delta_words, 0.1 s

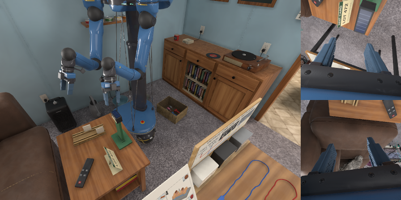R -524 537 719, -25 91 -34, 81 0 -59, 68. L -224 566 643, 4 91 -42, 79 23 57, 62. Base. Camera 959, 0 65 76, 100 0 0

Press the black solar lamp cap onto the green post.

done
